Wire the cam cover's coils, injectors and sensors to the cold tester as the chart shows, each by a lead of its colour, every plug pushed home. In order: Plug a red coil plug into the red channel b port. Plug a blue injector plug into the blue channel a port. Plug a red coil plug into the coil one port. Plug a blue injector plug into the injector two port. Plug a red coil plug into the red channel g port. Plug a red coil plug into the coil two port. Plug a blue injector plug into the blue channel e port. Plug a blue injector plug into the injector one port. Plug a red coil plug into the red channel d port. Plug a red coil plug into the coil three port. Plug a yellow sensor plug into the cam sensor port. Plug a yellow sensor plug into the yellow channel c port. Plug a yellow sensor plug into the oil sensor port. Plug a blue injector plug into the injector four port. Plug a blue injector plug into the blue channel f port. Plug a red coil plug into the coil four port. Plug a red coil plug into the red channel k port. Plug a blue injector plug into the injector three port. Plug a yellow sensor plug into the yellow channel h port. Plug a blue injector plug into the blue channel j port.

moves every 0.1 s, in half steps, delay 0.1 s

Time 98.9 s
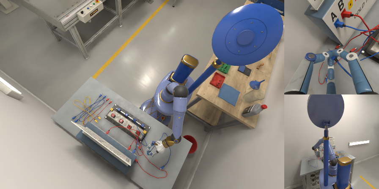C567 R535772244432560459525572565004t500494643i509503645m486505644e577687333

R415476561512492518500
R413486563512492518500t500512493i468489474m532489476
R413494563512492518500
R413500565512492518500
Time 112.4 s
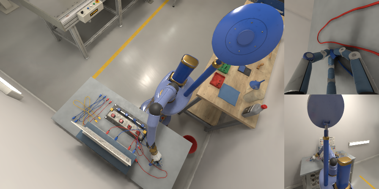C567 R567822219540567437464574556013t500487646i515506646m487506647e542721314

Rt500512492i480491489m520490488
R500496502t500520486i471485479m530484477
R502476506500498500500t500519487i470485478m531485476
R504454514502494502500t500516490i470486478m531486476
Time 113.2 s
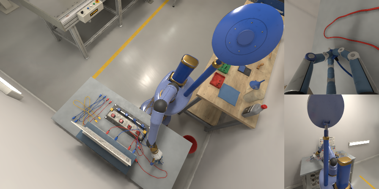C567 R568811226544571445456570556004t500495642i513504645m489503645e550710317

R517458598530466516500
R517464602532468518500
R515470602534470520500i469488476m532487474
R513470604534472524500
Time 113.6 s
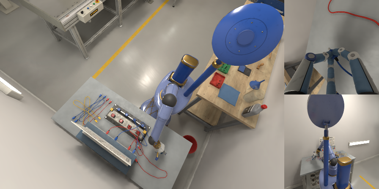C567 R571802248545585471435553555004t500495642i513504645m489503645e563697324

R505470606534476528500
R497468604534478530500
R487466602532480532500t500513492
R475464598530482536500
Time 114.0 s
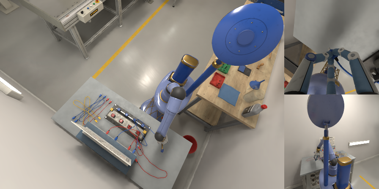C567 R572796271529596499418526551004t500495642i513504645m489503645e574688332

R463462594528486538500
R451462587526488540500
R437464579523488542500t500512493i468488476m533488474
R427470569519488544500
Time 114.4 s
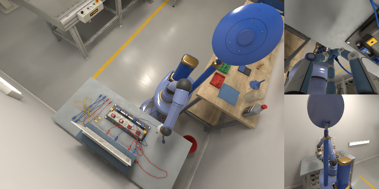C567 R563789292502598519411493544004t500495642i513504645m489503645e582681344

R415484545515488546500
R408500519513490546500i467488475m533488473
R416526489509490546500
R430548469505490544500
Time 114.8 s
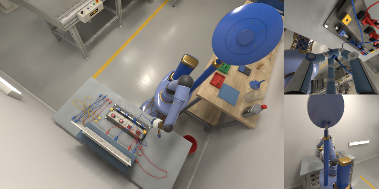C567 R545785303469591529415460535004t500494643i513504645m489504645e584680347

R450558471502490536500
R466558484500492526500t500511494
R480550496498496514500
R490540500
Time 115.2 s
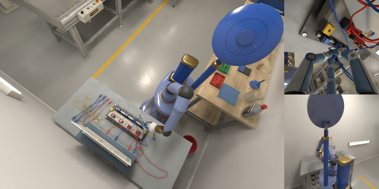C567 R532796298445579528427439529004t500494643i513504645m489503645e585687331

R496522500
R498506500t500510494i467489474
hold
R500500500t500509495i467489475m533489474
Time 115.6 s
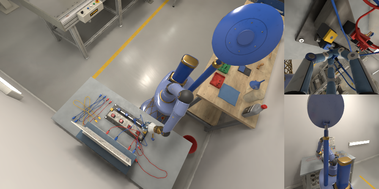C567 R531801298444578528428437529004t500494643i513504645m489503645e586690327

R500502500
R496504508498500496500
R492506512496500492500t500508496
R494508510496500494500i468490476
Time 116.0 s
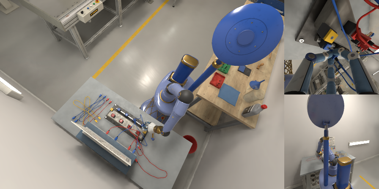C567 R530802298444579527427438529004t500494643i513504645m489504645e585690327

R498508504
Rt500507496m532490475
R500500500
hold
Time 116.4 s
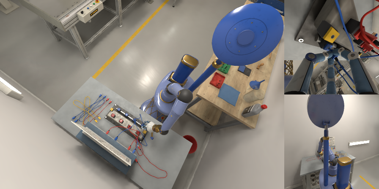C567 R530804299446580526425441530004t500494643i513504645m489504645e584689328

hold
R500502500t500506497i468490475m533490474
R500506500
R500510500
R500512500e492504494
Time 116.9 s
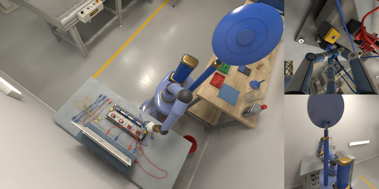C567 R530804299446581526425441530004t500494643i513504645m489504645e584690328

R500514500
R500518502
R500518502
R498520500i467490475
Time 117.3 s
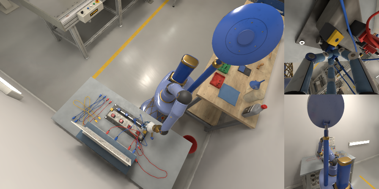C567 R530807300446580526426440530004t500495643i513505645m490504645e583691326

Ri466489474m534489472
Rt500515489i471485478m530484476
hold
Rt500514490
Rt500510493i477488484m524487483
R498506502t500503498i491496496m509495496
R498502502t500499500i500500501m500500501
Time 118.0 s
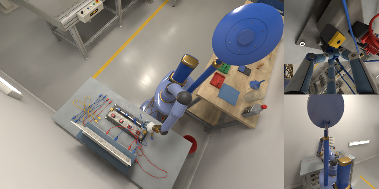C567 R530808299446580526426440530003t500497641i513506645m489505645e583691325

R498500500t500498500i501500500m499501500
R498498500t500498500i501501499m499501499
Rt500498500i501501499m499501499
R500494500t500492502i504504500m496504500
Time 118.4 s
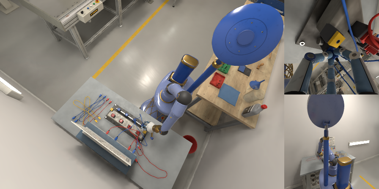C567 R530807299446580526425441530008t500494642i515506645m487506646e583691325

R508484496t500480503i511508501m489508500
R516472492t500481504
R522460492502496500500i507505501m492505501
R524450490506492498500t500495502i501501501
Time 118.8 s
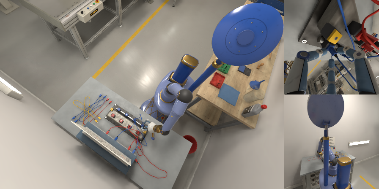C567 R532803298446580525425441530035t500476645i524513646m478512646e584689328

R520448490514484496500t500498501i499500501
R516450494522476494500
R514442494528466492500t500499500
R512432496532460490500
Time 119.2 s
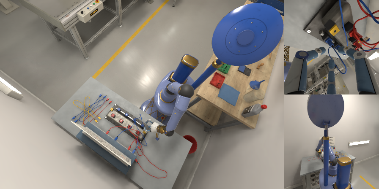C567 R536791297445579527420441511039t500473647i524514647m476514647e585685335

R510428496534458488500
R506430492534458488500
R504436476534460488500
R503446458536460486500
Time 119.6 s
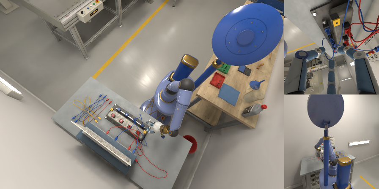C567 R538776295443577528418450471040t500472646i524514647m476514647e585682343

R503466442536460484500
R501484430536460484500
R501498426534460484500
R499510426534460482500
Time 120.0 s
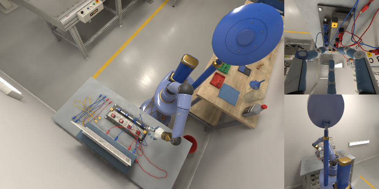C567 R539769282443576531428473436040t500472646i524514647m476514647e584685336

R497518426534460480500
R495526428532460480500
R491534434530460480500
R489540440530460478500
